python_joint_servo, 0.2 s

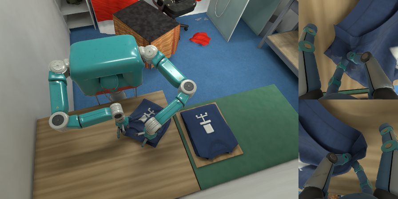R joints 80 20 -76 102 -107 84 49, 371 26 81, 9 8 -99, -66 -74 -12, 0, tips 0 -1 120, 75 0 122, 0 13 120, -76 0 121. L joints 73 47 -70 95 -91 83 -71, 461 164 82, -9 -10 -99, -66 -74 14, 0, tips 0 6 122, 75 0 122, 0 -5 125, -75 0 122. Torso joints 413. Base. Camera 796 88 1132, -49 12 -86, 23 97 0
right.servo_j([1.404, 0.355, -1.327, 1.783, -1.860, 1.467, 0.854])
right.gripper.move(0.000)
right.move_thumb(0.000, -0.001, 0.120)
right.move_index(0.075, 0.000, 0.122)
right.move_middle(0.000, 0.013, 0.120)
right.move_ring(-0.076, 0.000, 0.121)
left.servo_j([1.266, 0.817, -1.224, 1.660, -1.581, 1.454, -1.231])
left.gripper.move(0.000)
left.move_thumb(0.000, 0.006, 0.122)
left.move_index(0.075, 0.000, 0.122)
left.move_middle(0.000, -0.005, 0.125)
left.move_ring(-0.075, 0.000, 0.122)
torso.move(0.413)
base.move(0.000, 0.000, 0.000)

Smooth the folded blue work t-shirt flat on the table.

right.servo_j([1.388, 0.371, -1.337, 1.802, -1.893, 1.445, 0.859])
right.move_thumb(0.000, 0.023, 0.097)
right.move_middle(0.000, -0.023, 0.089)
right.move_ring(-0.075, 0.000, 0.122)
left.servo_j([1.261, 0.795, -1.225, 1.634, -1.581, 1.445, -1.239])
left.move_thumb(0.000, -0.023, 0.096)
left.move_middle(0.000, 0.036, 0.075)
